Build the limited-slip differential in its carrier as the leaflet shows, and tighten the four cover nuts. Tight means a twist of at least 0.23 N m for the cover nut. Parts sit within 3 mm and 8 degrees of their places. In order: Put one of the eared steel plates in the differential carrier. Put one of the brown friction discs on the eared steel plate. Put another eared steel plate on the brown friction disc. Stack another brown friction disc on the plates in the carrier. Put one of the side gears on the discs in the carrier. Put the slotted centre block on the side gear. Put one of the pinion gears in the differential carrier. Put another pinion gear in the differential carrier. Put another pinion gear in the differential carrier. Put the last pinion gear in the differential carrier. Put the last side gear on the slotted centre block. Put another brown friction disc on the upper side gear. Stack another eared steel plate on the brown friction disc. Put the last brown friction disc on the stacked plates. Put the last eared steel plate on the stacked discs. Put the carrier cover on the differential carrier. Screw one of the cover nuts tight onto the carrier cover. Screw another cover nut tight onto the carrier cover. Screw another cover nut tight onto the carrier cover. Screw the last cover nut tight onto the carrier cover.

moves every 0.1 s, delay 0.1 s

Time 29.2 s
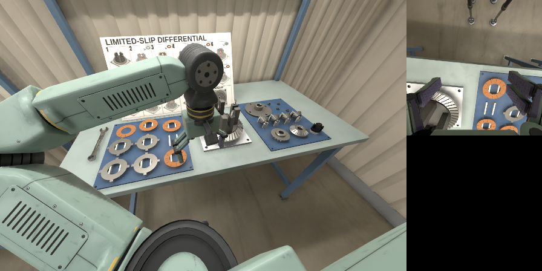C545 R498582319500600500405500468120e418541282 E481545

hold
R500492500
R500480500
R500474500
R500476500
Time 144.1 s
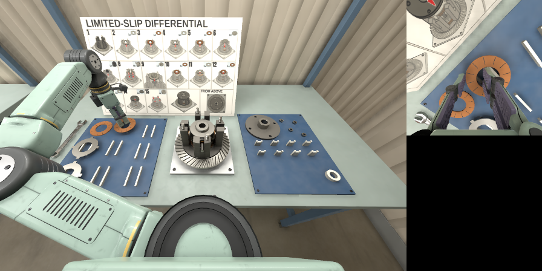C550 R406606367500600500570500429035e415560278 E500550

hold
hold
hold
R511494497
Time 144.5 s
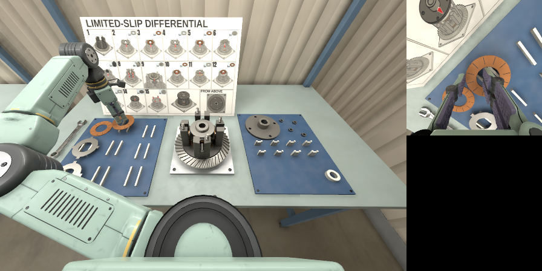C550 R406601367500600500570500429035e416558278 E500550

R523486493
R535478488
R541473486e502479487
R547470485e506469489
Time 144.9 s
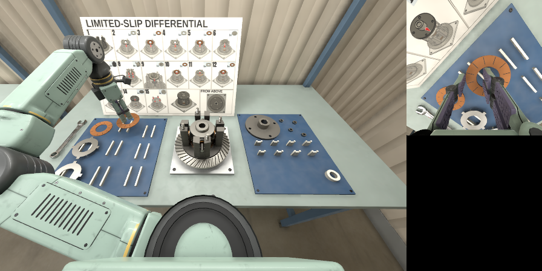C550 R417595363499600501570501429035e415555275 E500550

R550469484e507471490
R550469484
R551469483
R550469484e507484501
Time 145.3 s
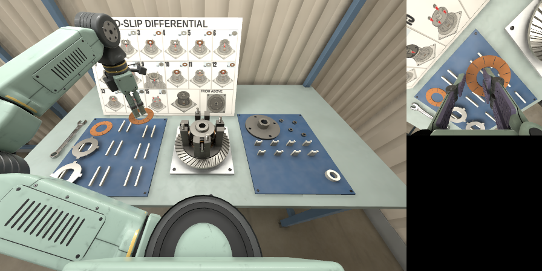C550 R435584357499600501570501429035e418544271 E500550

R551468483e507486504
R553472483e507489508
R553477483e508489510
R557484482e507494514
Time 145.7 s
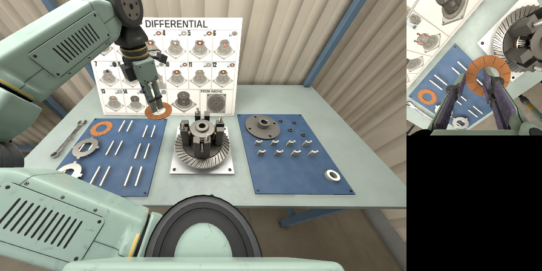C550 R456571350499600501570501429035e421538272 E500550

R557492482e506499519
R558497482e509496520
R554500483e511491517
R544506485
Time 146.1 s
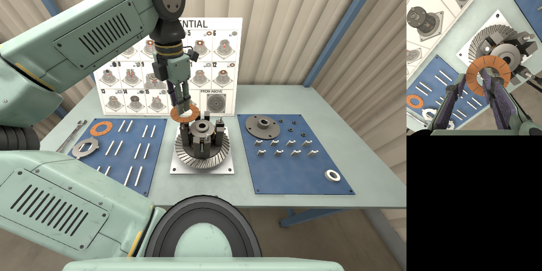C550 R483567341499600500570501429035e424535278 E500550

R530513490
R515515496
R506513499
R501507500
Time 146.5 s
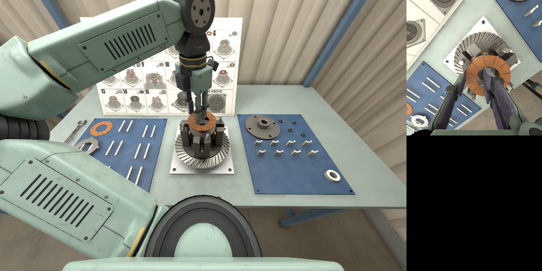C550 R494571338499600500570501429035e427533282 E500550

R500502500
hold
hold
R500506500
R500511500
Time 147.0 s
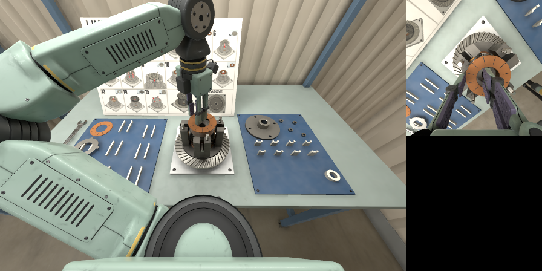C550 R494573338500600500570500429035e426534282 E500550

R500510501
R500506500
R500503500
hold
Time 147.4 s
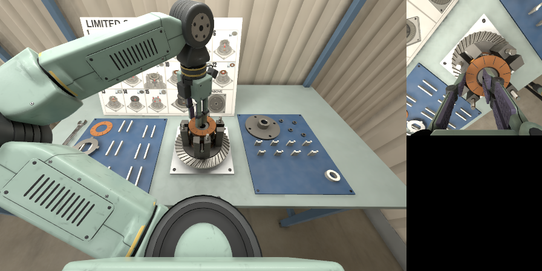C550 R494577338500600500570500429035e425536283 E500550

hold
hold
R500499500500501500510
R500500500500501500508
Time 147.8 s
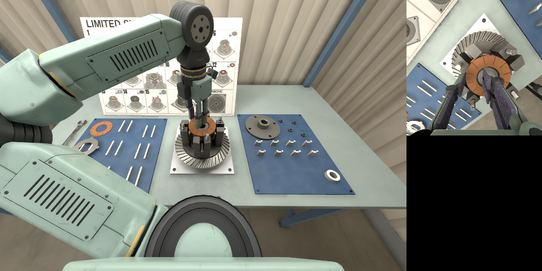C550 R494578338500600500570500429036e425536283 E500550

R500500500500500500500
hold
hold
hold
R500486500
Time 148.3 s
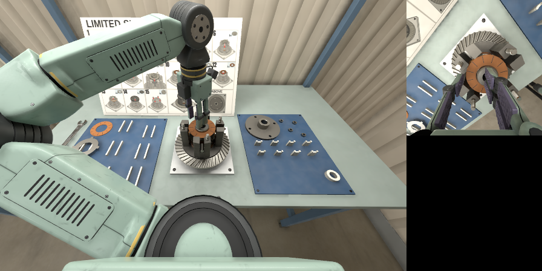C550 R494577338500600500570500429043e425536283 E500550

R496474500
R479472499
R460480499500500500503
R445490499500500500503
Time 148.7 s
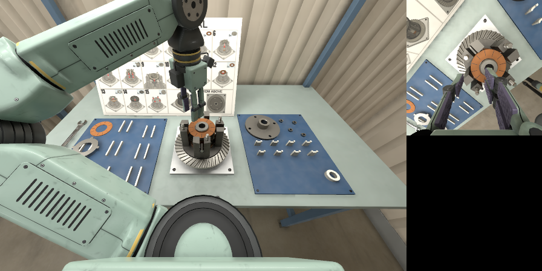C550 R488568338500600500570500429043e425534281 E500550

R439500499
R437508499e485516468
R437513499e490507464
R438517499e493504465
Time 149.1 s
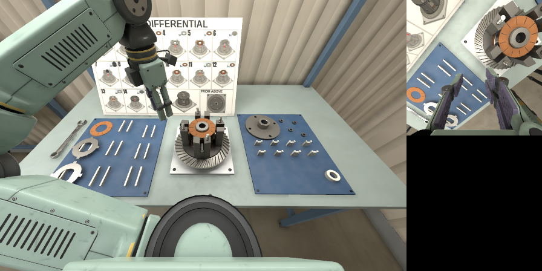C550 R463568337501600500570500428046e418541268 E500550

R439520499e495504468
R439522499e495508475
R439522499e495511480
R439522499e498504482
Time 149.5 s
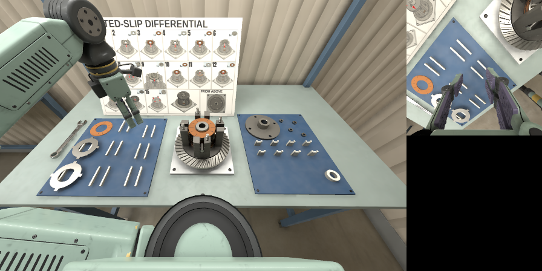C550 R437577337501600500570500428046e416544255 E500550

R438523499e499504486
R438522498
R439522499
R438522499
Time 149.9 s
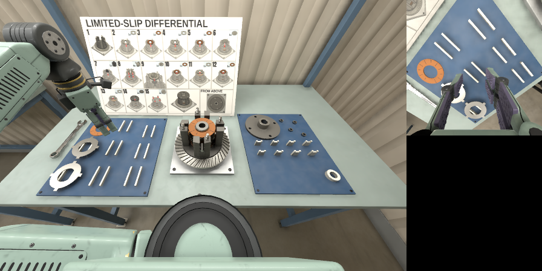C550 R414584337501600500570499428046e414547249 E500550

R440522499
R445520499
R452518500
R464514500
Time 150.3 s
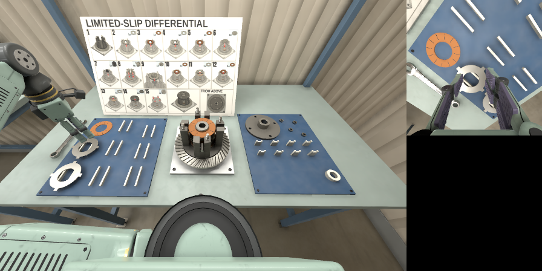C550 R387594336501600500570499429046e412553251 E500550

R474510500
R486506501
hold
hold
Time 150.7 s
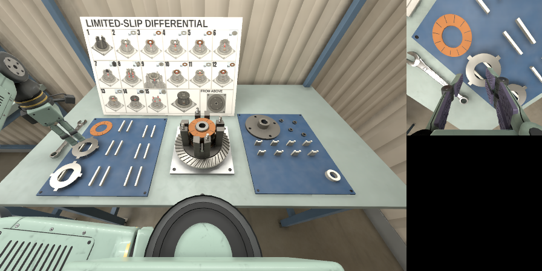C550 R377598336501600500570500428046e412556255 E500550

hold
R499506500
R499513501
R500518501
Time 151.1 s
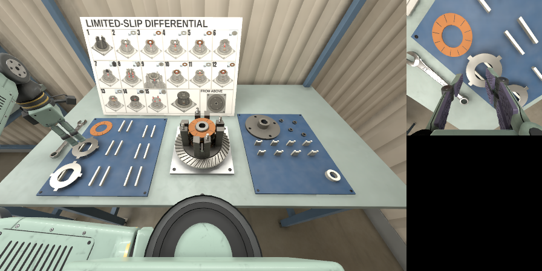C550 R377599336500600500570500428046e412556255 E500550

R500517500
R500514500
R500511501
R500507500
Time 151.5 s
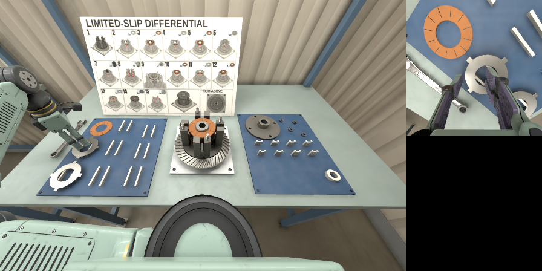C550 R377606336500600500570500429046e411560254 E500550

R500503500
hold
R500501500500500500485
hold
hold
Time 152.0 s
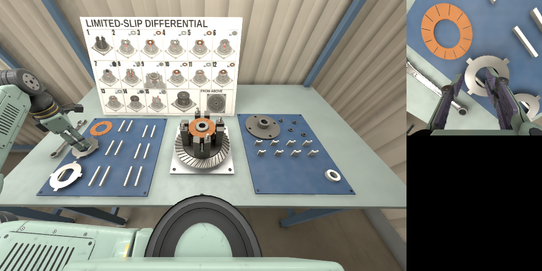C550 R377607336500600500570500428046e411561254 E500550

hold
hold
R500501501500500500493
hold
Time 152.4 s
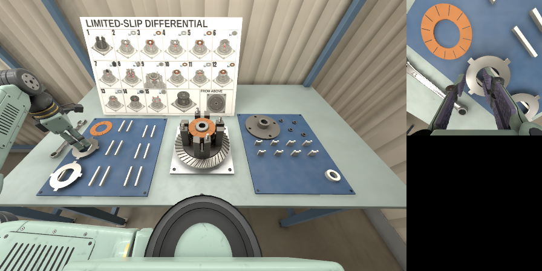C550 R377607336500600500570500429035e411561254 E500550

R500498500
R500493500
R500486500
R500482500
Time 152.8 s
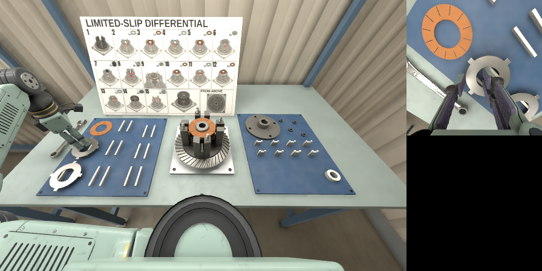C550 R377606336500600500570500429035e411560254 E500550

R500487500
hold
R500499500
hold
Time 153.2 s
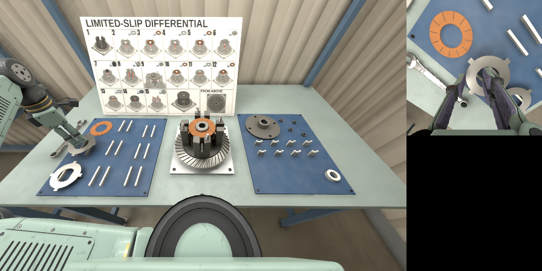C550 R377601336500600500570500428035e411557254 E500550

R502498500
R513494500
R526489500
R540483500
R550478501
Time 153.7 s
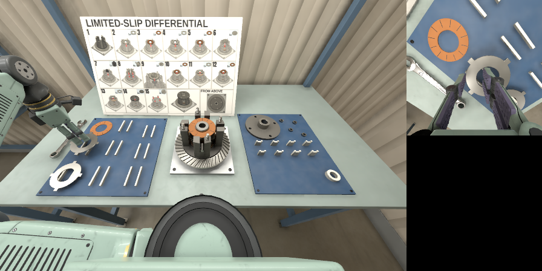C550 R383599336500600501570501429035e412556252 E500550

R557475501
R559475501
R560475500
R561474501
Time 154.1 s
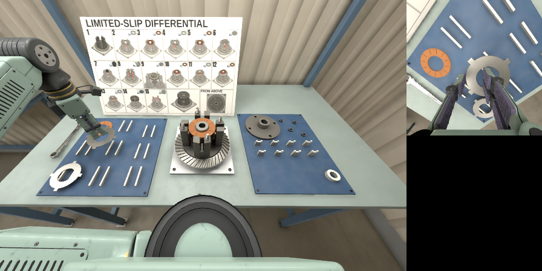C550 R405589337499600501570501429035e413550249 E500550

R561474501
R561474501
R562474501e507483515
R561475501499499499500e504491523
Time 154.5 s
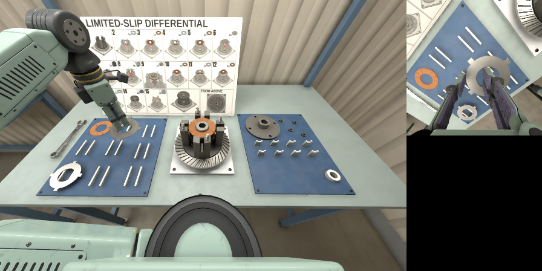C550 R431578337499600501570501429035e416542251 E500550

R561476501e503497529
R563479502e505496533
R565486502e507496536
R566492501e511491536
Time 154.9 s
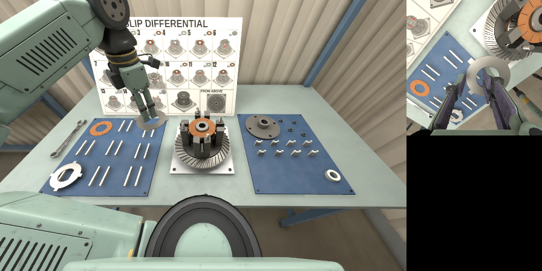C550 R457569337499600500571501429035e418538262 E500550

R565497501e513491536
R562499501e515491536
R551506501
R536513501
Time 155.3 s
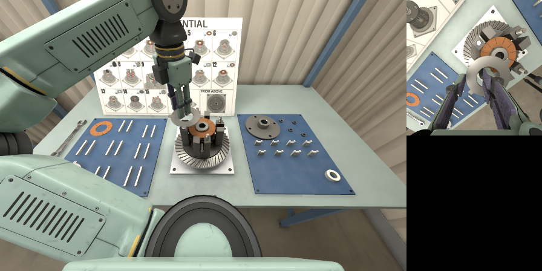C550 R484567338499600500571501429035e424534277 E500550

R518515501
R506513500
R500507500
R500502500
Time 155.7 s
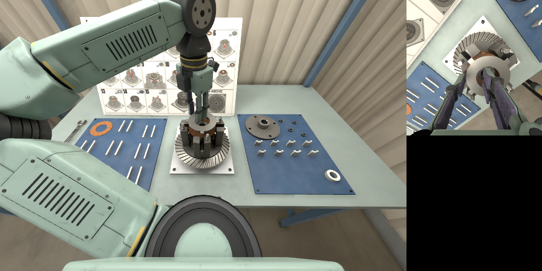C550 R494573338500600500571500429035e427534283 E500550

hold
hold
R500506501
R499511501
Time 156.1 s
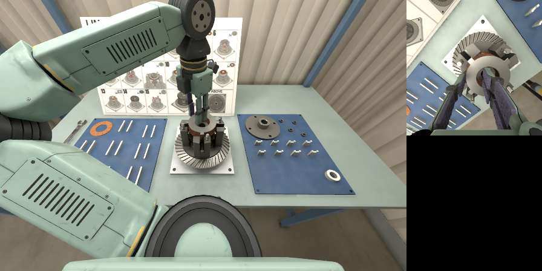C550 R494573338500600500571500429035e426534283 E500550

R499510501
R500506500
hold
hold
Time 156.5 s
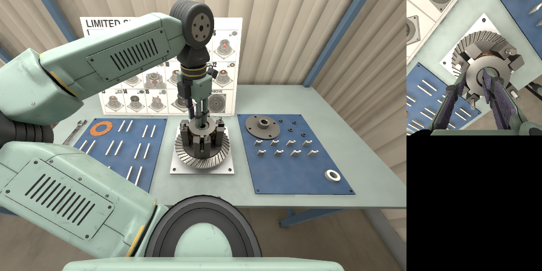C550 R494577338500600500571500429035e425536283 E500550

hold
R500500500500500500510
R500500500500500500508
hold
hold
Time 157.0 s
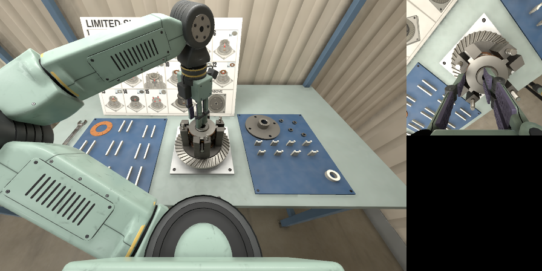C550 R494577338500600500571500429041e425536283 E500550

hold
hold
R499486500
R495473501500500500503
R479472505
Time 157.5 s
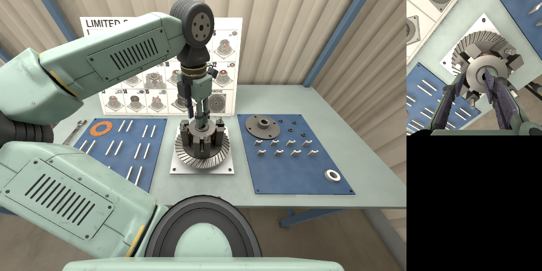C550 R494575338500600500571500429043e426535283 E500550

R460480509
R445492513
R438501514
R437510515
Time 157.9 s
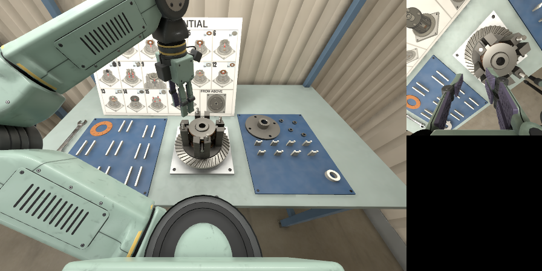C550 R479566341500600500571500429046e423537278 E500550

R438516515e491507478
R438520514e493503478
R437522514
R439523514
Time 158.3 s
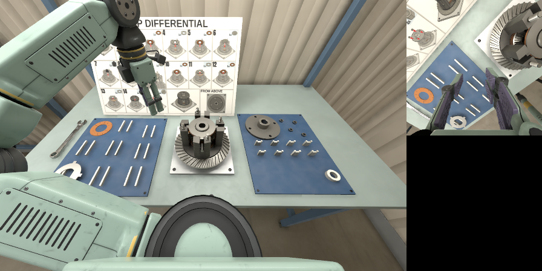C550 R456571347501600499571499429046e419542270 E500550

R440524514e496506492
R440523514e499501495
R440523514e498508501
R439524514501501501500
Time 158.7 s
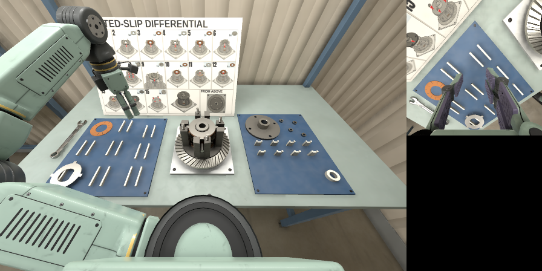C550 R427582354501600499571499429046e416546268 E500550

R438524515
R440523514
R441524514
R446522513
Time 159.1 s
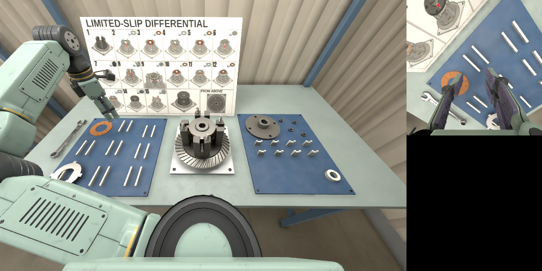C550 R402591359501600499570499429046e416552273 E500550

R453519511
R464514509
R474510507
R486506504
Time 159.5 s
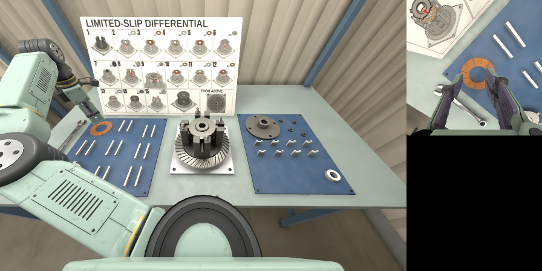C550 R382599364501600500570499429046e418556284 E500550

hold
hold
hold
hold
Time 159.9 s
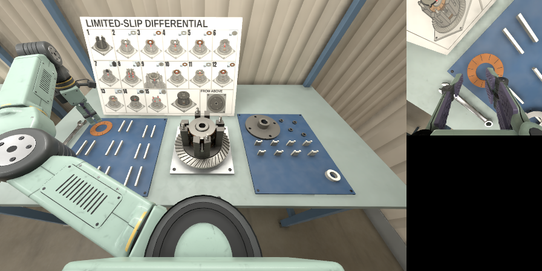C550 R378601365500600500570500429046e419557286 E500550

R500510500
R501519499
R501522498
R501517499
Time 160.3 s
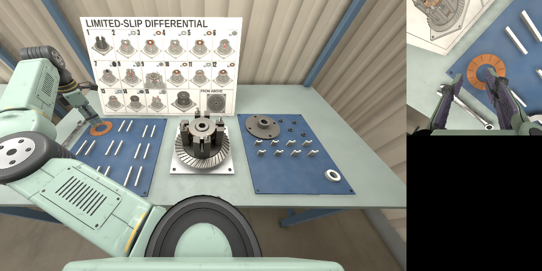C550 R378603365500600500570500429046e418559285 E500550

R500510499
R500505500
hold
hold
